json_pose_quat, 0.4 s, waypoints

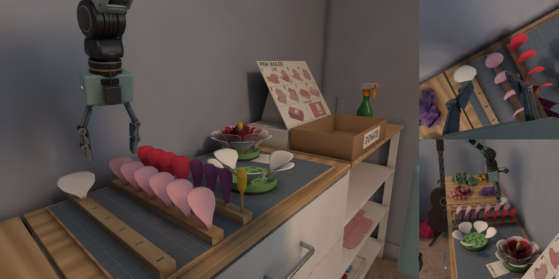R 672 99 938, 24 -6 -97, -23 -97 1, 89. Base. Camera 75 369 1108, 69 -68 -25, -71 -70 -3
{"arm": {"position": [0.672, 0.099, 0.938], "rotation": [0.017, 0.986, -0.115, 0.122], "gripper": 0.089}, "base": [0.000, 0.000, 0.000]}

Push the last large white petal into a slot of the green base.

{"arm": {"position": [0.719, 0.170, 0.921], "rotation": [0.001, 0.990, 0.000, 0.143]}}
